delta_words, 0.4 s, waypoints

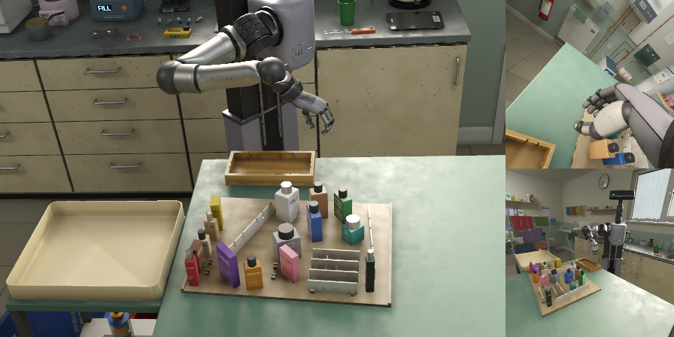R 98 914 1503, 11 99 13, 92 -5 -39, 24, tips 12 21 104, 18 57 105, 3 57 105, -10 59 102. Base. Camera 1102, -5 57 82, 100 8 0

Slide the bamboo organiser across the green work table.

R left 21 down 123 away 44 tipaway 4 ccw 15 tipright 3 open 1t500500501i500500500m500500500r500500500 B500500500
